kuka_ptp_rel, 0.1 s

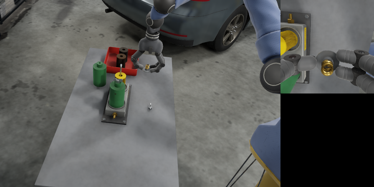R joints 19 124 -30 125 -65 21 -39, 411 -680 187, 1 -1 -100, -90 43 -1, 30, tips 0 -28 159, 15 23 160, -15 25 160. Torso joints 596. Base. Camera 926 240 928, -36 -67 -65, -91 39 10

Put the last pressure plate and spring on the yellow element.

PTP_REL {A1 -2.77, A2 -0.07, A3 2.92, A4 -2.92, A5 -0.71, A6 1.36, A7 -1.12}
GRIP(15.2)
